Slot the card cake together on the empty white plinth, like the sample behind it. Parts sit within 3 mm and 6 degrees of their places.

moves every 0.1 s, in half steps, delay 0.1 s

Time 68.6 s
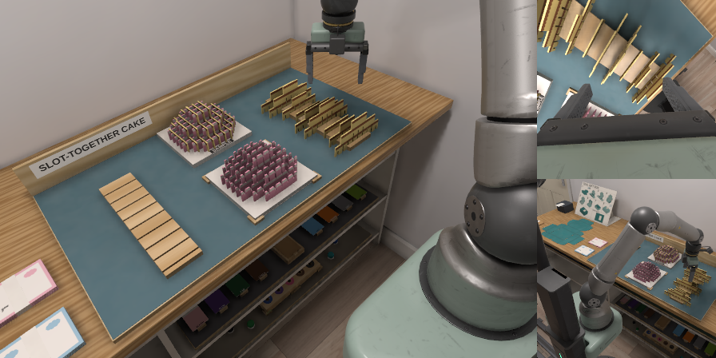C544 R536618448500600501600500497104e570514378

R504562498500440500500e521526534
R504562498500438500500
R502560498500440500500
R502552500500448500500
R502540500500458500500
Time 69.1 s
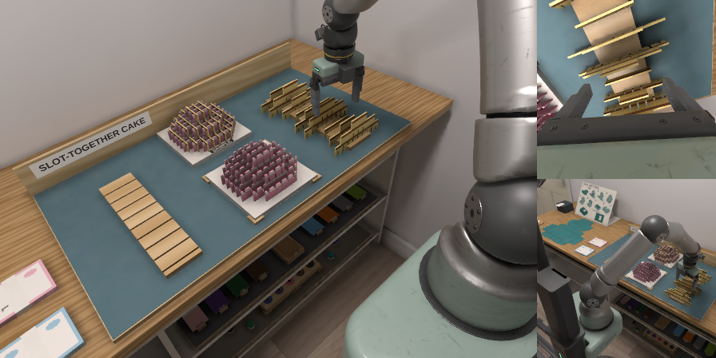C544 R537634447500600500587500549104e574520385

R500522500500476500500
hold
hold
hold
R500524498
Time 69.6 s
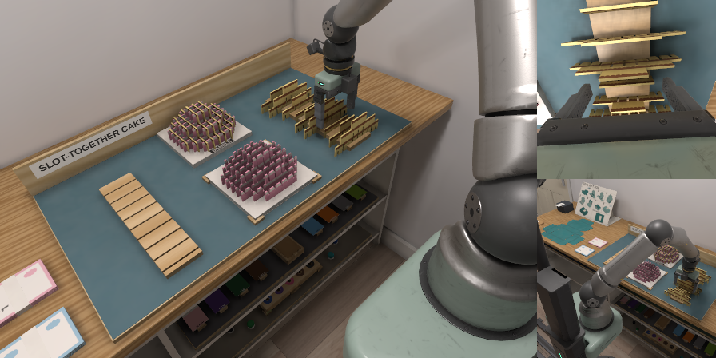C544 R537640447500600500576500565104e575523388

R500544498
R500538500
R500518500500500500480
R500506500
R500502500
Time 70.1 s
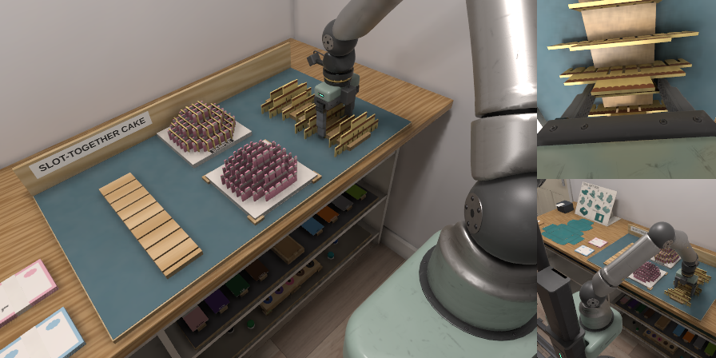C544 R537647447500600500576500565089e574527392

hold
R500498500
R500472500500500500494
R498442498502506500500
R487436487500528500500
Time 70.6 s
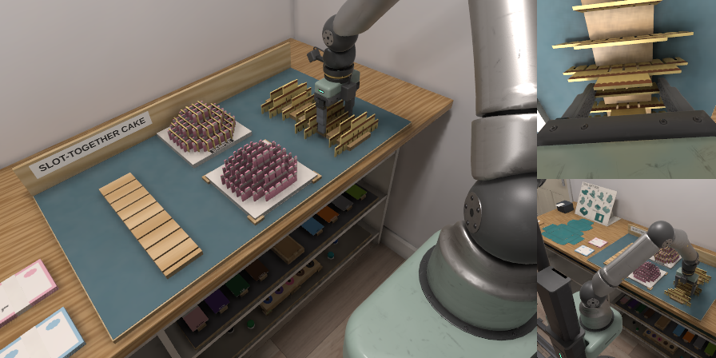C544 R537640447500600500577500564089e574523388

R471448475500552500500e478466464
R458464464500562500500e468470465
R452474459500564500500e461474468
R450484457498564500500
R447488455498564500500
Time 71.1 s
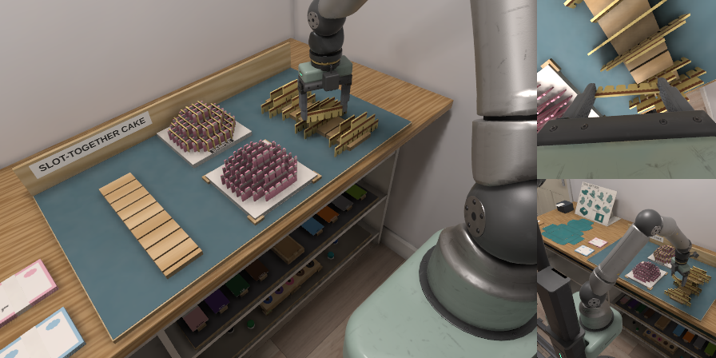C544 R527631438500600500598500518089e568516380

R447492455500564500500
R447496455500564500500
R447500455500564500500
R447502455500564500500
R447506455500564500500
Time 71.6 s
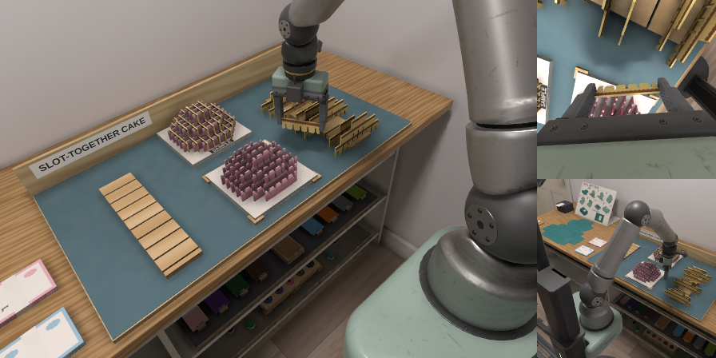C544 R513630425500600500591500457089e556512372

R452512457500562500500
R467522471500544500500
R485528487500524500500
R496520496500512500500
R498508498
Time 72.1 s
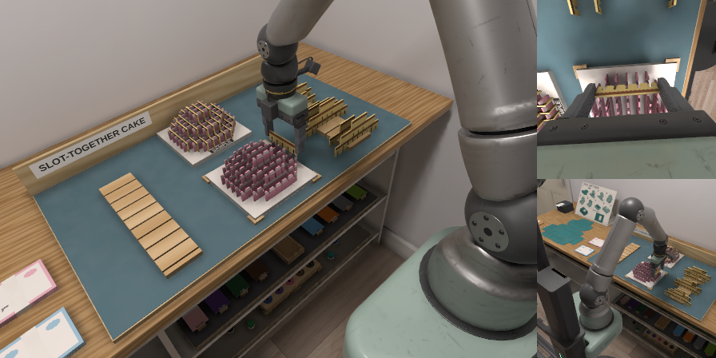C544 R504635417500600500566500425089e546512368

hold
hold
R502502500
R502506500e507504507
R500516500
R500522500
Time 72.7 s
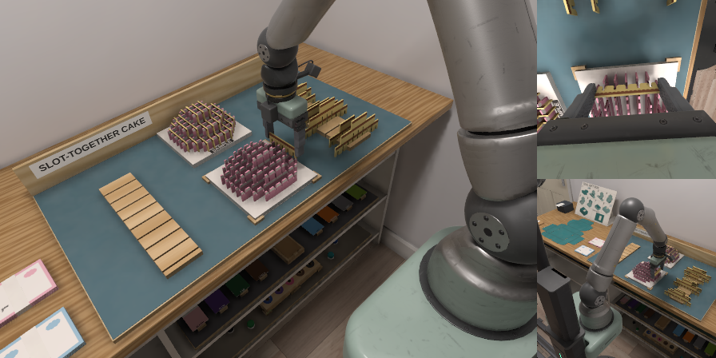C544 R504636417500600500565500424089e546513369

R498524500
R500522500
R500520500
R500520500
R500512500
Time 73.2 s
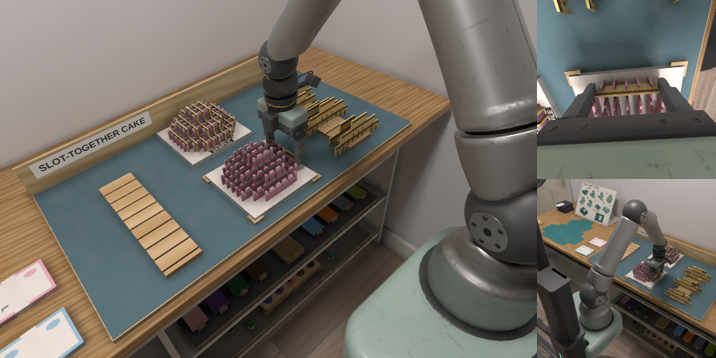C544 R504642417500600500565500424089e544516373

hold
hold
hold
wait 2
R500500500500500500510
R500500500500500500509
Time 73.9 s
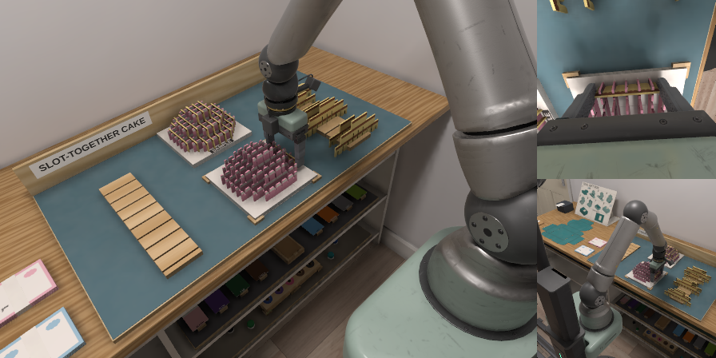C544 R504644417500600500565500424089e544516373

hold
hold
R500496500
R500474500
R501452506500496500500
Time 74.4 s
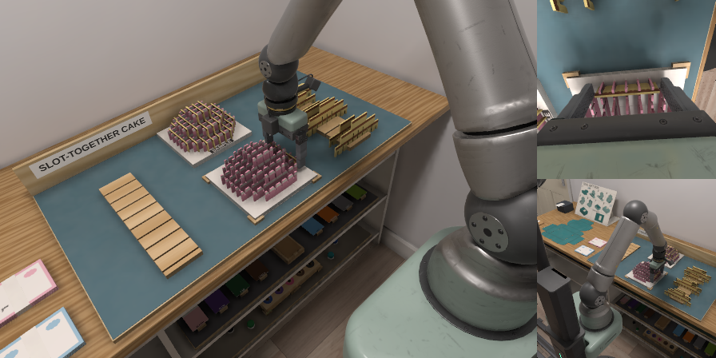C544 R504643417500600500565500424098e544516373

R507442527500474500500
R513444551500450500500
R521454566500438500500
R523462572498436500506
R524470576498438500500
